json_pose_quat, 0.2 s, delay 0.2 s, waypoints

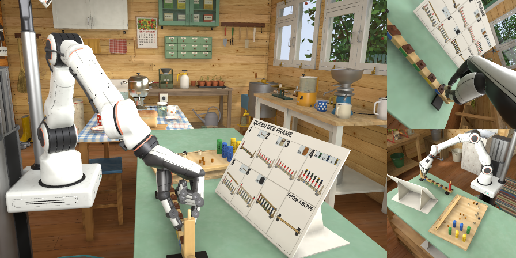R 476 -527 88, 6 -34 -94, 98 18 0, 3, tips 21 50 177, 23 84 178, 9 63 92, -14 60 82, -31 59 75. Base. Camera 386 -1229 486, 15 96 -23, 99 -15 1
{"arm": {"position": [0.476, -0.527, 0.088], "rotation": [0.135, 0.629, 0.758, -0.111], "gripper": 0.003, "thumb": [0.021, 0.050, 0.177], "index": [0.023, 0.084, 0.178], "middle": [0.009, 0.063, 0.092], "ring": [-0.014, 0.060, 0.082], "little": [-0.031, 0.059, 0.075]}, "base": [0.000, 0.000, 0.000]}

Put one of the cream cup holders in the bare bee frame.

{"arm": {"position": [0.476, -0.529, 0.086], "rotation": [0.135, 0.626, 0.759, -0.113], "gripper": 0.000, "thumb": [0.023, 0.061, 0.173], "index": [0.024, 0.073, 0.174], "middle": [0.009, 0.064, 0.090], "ring": [-0.014, 0.060, 0.081], "little": [-0.031, 0.059, 0.074]}, "base": [0.001, 0.001, 0.001]}
